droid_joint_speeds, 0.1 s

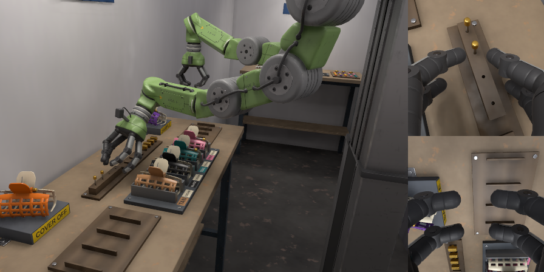R joints 29 11 69 30 125 142 -84, 524 -439 1032, 0 0 -100, -100 0 0, 26, tips 18 -21 131, 18 21 131, -18 20 130, -18 -20 130. L joints -28 17 36 36 96 117 -32, 589 122 916, 24 67 -71, 94 -34 0, 20, tips 19 18 147, 18 -18 147, -18 -40 147, -18 41 147. Torso joints 788. Base. Camera 127 899 1333, 23 -91 -35, -96 -26 4

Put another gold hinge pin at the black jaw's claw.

[0.00, 0.00, 0.00, 0.00, 0.00, 0.00, 0.00, 0.80, 0.000, 0.000, 0.000, 0.000, 0.000, 0.000, 0.000, 0.000, 0.000, 0.000, 0.000, 0.000, 0.08, 0.01, -0.11, 0.02, 0.09, -0.17, 0.09, 0.84, 0.000, 0.000, 0.000, 0.000, 0.000, 0.000, 0.000, 0.000, 0.000, 0.000, 0.000, 0.000, 0.000, 0.000, 0.000, 0.00]
